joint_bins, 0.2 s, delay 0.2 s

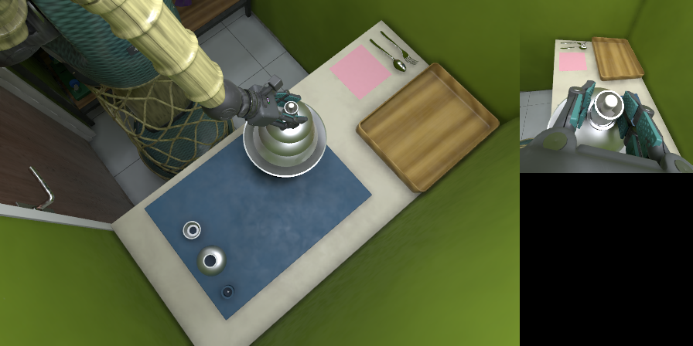R joints 150 -14 30 129 136 -30 14, 562 207 343, 31 68 -67, 91 -42 0, 48. Torso joints 752. Camera 780 -78 1116, -18 15 -97, 63 78 0

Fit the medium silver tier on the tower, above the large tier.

125 129 128 128 132 128 122 80 128
